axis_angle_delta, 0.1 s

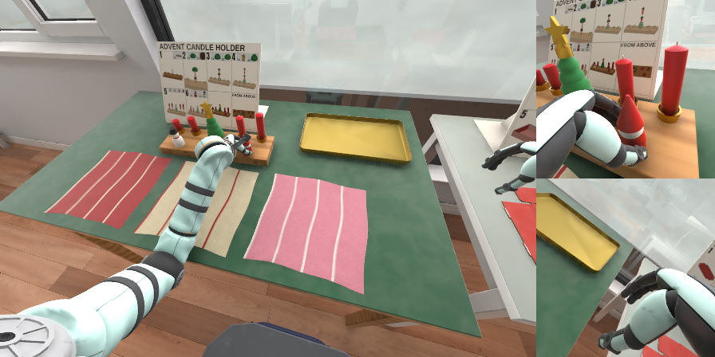R 564 -349 157, 1 18 -98, 100 -6 0, 54, tips 13 6 105, 18 73 106, 4 73 105. L 656 247 50, 49 -41 -77, -69 -73 -5, 29, tips 13 -17 105, 18 -59 106, 4 -59 105. Base. Head 15 38. Camera 199 21 504, 59 21 -78, 25 -97 -6

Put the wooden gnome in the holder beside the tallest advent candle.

right position: 0.0 0.0 0.0; rotation: -0.93 0.37 -0.07 0.1; gripper: 5.4; thumb: 0.0 0.0 0.0; index: 0.0 0.0 0.0; middle: 0.0 0.0 0.0
left position: 0.1 0.1 -0.1; gripper: 3.5; thumb: 0.0 0.4 0.0; index: 0.0 -0.3 0.0; middle: 0.0 -0.3 0.0
base: 0.0 0.0 0.0
head: 0.1 0.0
